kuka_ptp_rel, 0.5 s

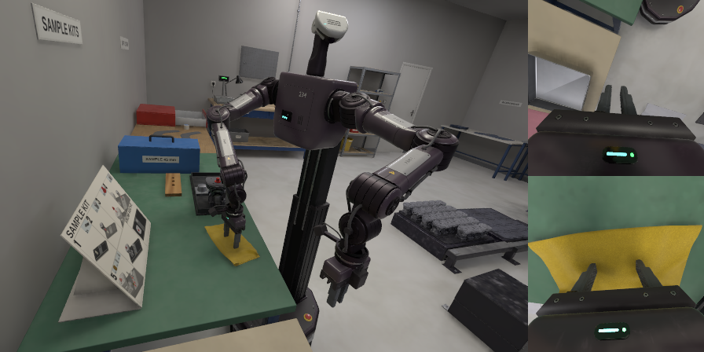R joints 66 2 -114 71 -59 -15 -16, 394 28 14, 0 0 -100, -7 -100 0, 72. L joints 58 77 -70 80 -77 -5 -3, 428 520 182, 0 0 -100, -100 7 0, 15. Torso joints 921. Base. Camera 899 723 661, -62 -68 -38, -77 62 14

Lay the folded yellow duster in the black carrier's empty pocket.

R: PTP_REL {A1 0.02, A2 0.14, A3 -0.01, A4 0.15, A5 0.06, A6 -0.05, A7 -0.03}
R: GRIP(49.6)
